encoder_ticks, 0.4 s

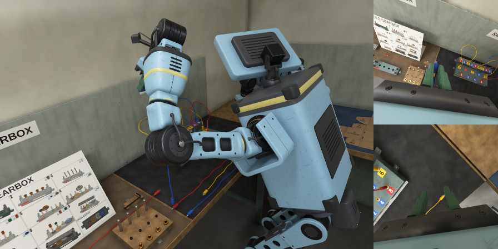R joints 143 70 -116 136 87 -85 -80, 381 -314 156, 15 -10 -98, -58 -82 -1, 40. L joints 164 70 -75 107 97 -115 -136, 383 415 532, 64 9 -77, 14 -99 0, 11. Torso joints 424. Base. Camera -239 915 760, 59 -67 -44, -77 -63 -8
3679,2840,723,3598,3034,1083,1143,40,3916,2845,1195,3268,3147,739,501,11,424,0,0,2048

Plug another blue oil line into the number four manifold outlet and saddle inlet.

3351,2853,1043,3580,2996,984,1124,40,3842,2838,1227,3262,3130,738,497,0,452,0,0,2048
